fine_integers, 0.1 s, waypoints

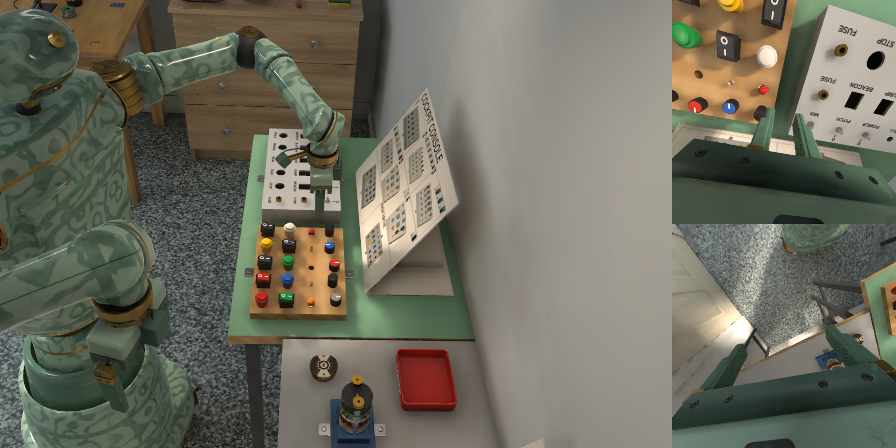R 424 -308 260, 0 0 -100, 0 100 0, 110. L 502 309 68, -1 2 -100, -28 96 2, 27. Base. Camera 763 -707 969, -15 72 -68, 96 26 5
42432,-30825,25955,-11,-31412,12,11000,50173,30939,6756,4463,-31032,-321,2666,0,0,0

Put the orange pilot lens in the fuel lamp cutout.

42487,-30854,25942,-11,-31413,-3,11000,52568,21028,6751,4410,-31095,-148,2666,-4,-44,-5
